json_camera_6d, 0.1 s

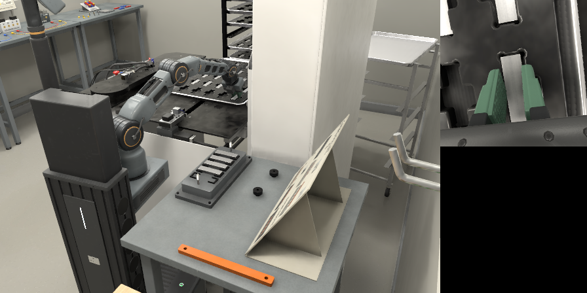R 85 -267 1941, 28 49 83, 88 21 -42, 21. Base. Camera 1660, -3 -87 -49
{"arm": {"position": [0.085, -0.267, 1.941], "rotation": [0.376, -0.847, 0.375, 0.884, 0.207, -0.418], "gripper": 0.021}, "base": [0.000, 0.000, 0.000]}

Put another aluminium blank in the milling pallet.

{"arm": {"position": [0.082, -0.293, 1.923], "rotation": [0.376, -0.848, 0.375, 0.884, 0.207, -0.418], "gripper": 0.010}, "base": [0.000, 0.000, 0.000]}
